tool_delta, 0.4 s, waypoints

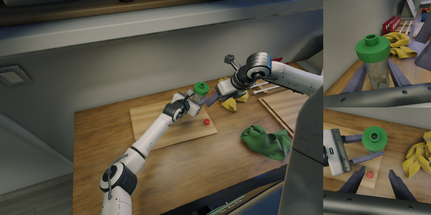R 250 529 431, -14 96 26, 93 3 37, 71. L 203 597 518, 61 41 68, 74 0 -67, 58. Base. Camera 1539, 1 80 60, 100 -1 0

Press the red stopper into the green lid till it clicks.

R447480544500501487500 L500500500500500500491 B500500500
